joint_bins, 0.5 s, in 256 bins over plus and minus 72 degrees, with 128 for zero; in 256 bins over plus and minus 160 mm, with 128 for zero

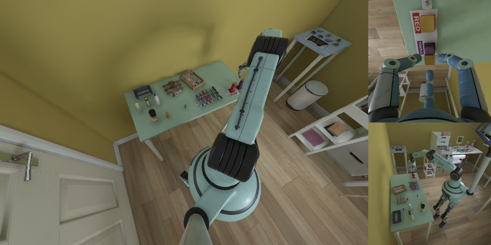R joints 70 63 50 7 64 -21, 217 -641 107, 0 0 -100, 62 -78 0, 39, tips 0 -27 146, 24 14 147, -24 14 147. Torso joints 291. Base. Camera 18 165 744, 34 -33 -88, -70 -72 0

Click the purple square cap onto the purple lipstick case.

128 128 128 128 128 128 51 128 132 128 124 126 128 131 125 129 128 128 128 128
